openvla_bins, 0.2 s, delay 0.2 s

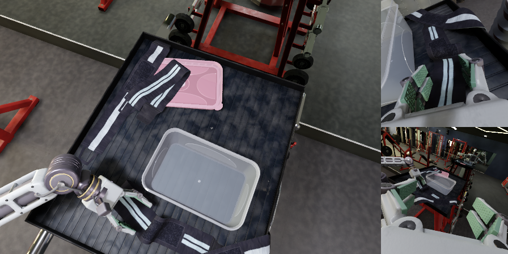R 63 552 233, -3 -78 63, 100 1 6, 112. L -156 250 681, 63 60 49, -50 80 -34, 70. Camera 1956, 2 -38 -93

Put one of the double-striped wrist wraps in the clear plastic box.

128 128 128 128 128 128 255 128 129 131 128 128 128 159
